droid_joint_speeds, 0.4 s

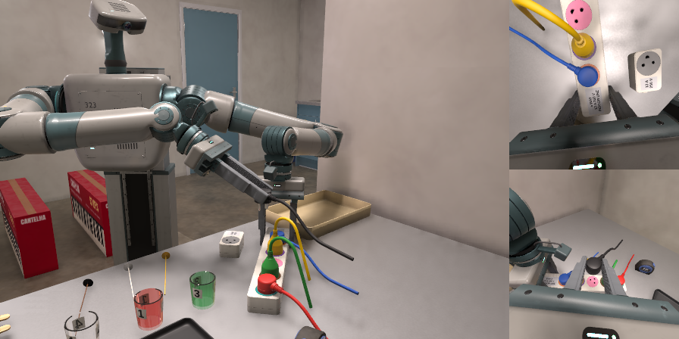R joints 87 -15 -86 85 -124 44 37, 511 450 190, 22 81 -54, 97 -26 0, 35. L joints -16 75 17 131 -103 97 26, 381 490 17, 7 0 -100, -16 -99 -1, 62. Torso joints 668. Camera 1252 424 438, -97 1 -26, 1 100 0

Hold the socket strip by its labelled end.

[-0.01, -0.03, -0.02, -0.07, 0.02, -0.03, -0.05, 0.99, 0.00, 0.00, 0.00, -0.01, 0.01, 0.00, -0.01, 0.60, 0.000]
